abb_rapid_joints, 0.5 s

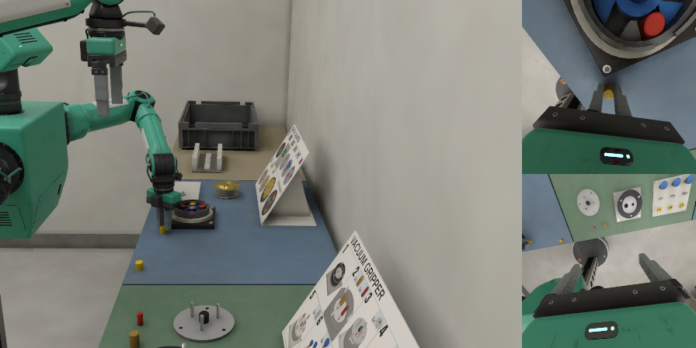R joints 4 138 26 99 -36 104 -154, 393 -369 548, 0 0 -100, 0 -100 0, 110. L joints 94 61 -116 131 -104 72 -52, 408 260 27, 0 0 -100, 82 -58 0, 20. Torso joints 639. Base. Camera 613 -1372 743, 6 95 -31, 100 -5 3
T_ROB_R: MoveAbsJ [4.3,137.6,26.0,98.8,-36.0,104.2,-154.1], vmax, fine, tool0;
T_ROB_R: g_MoveTo 110.0;
T_ROB_L: MoveAbsJ [93.6,60.6,-115.5,131.5,-104.0,72.1,-52.5], vmax, fine, tool0;
T_ROB_L: g_MoveTo 20.0;
Set_torso [639.2];
Set_base [0.0,0.0,0.0];

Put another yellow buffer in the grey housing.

T_ROB_R: MoveAbsJ [4.4,137.6,25.9,99.1,-36.0,104.0,-154.0], vmax, fine, tool0;
T_ROB_L: MoveAbsJ [101.3,65.2,-112.3,131.5,-94.4,77.8,-67.1], vmax, fine, tool0;
T_ROB_L: g_MoveTo 0.3;
Set_torso [641.0];
